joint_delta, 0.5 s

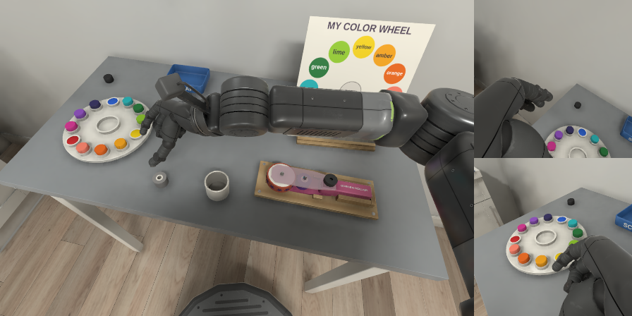R joints 88 23 -83 113 54 -46 93, 436 144 104, -25 66 -71, 93 36 1, 44, tips 15 6 124, 15 88 125, 6 43 74, -10 41 66, -22 39 59. L joints 42 76 14 122 77 -87 84, 456 374 299, 45 -55 -70, -77 -64 0, 96, tips 15 12 123, 21 -106 124, 4 -106 125, -13 -107 122, -28 -104 102. Torso joints 185. Base. Camera 151 -3 456, 57 -5 -82, -7 -100 1

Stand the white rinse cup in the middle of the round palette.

R466731487672517552452499t500500500i500500500m500500500r500500500l500500500 L501501499499500500499500 T499
